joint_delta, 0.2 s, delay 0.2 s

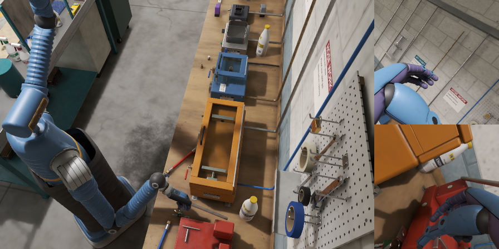R joints -6 13 33 140 -25 -100 9, 346 -640 982, -17 -40 -90, 56 -79 25, 20, tips 17 16 145, 15 66 143, 6 35 79, -8 31 70. L joints 124 32 -39 89 -92 73 -69, 434 64 2017, 5 -100 -8, -99 -5 -9, 116, tips 15 27 139, 23 -111 142, 6 -111 142, -11 -112 137. Torso joints 474. Camera 91 -1053 2594, 33 43 -84, 75 -66 -4

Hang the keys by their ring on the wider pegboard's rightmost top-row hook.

R498472482479463437528498t498501500i500500500m501498501r500500500 L500500500499500500500500
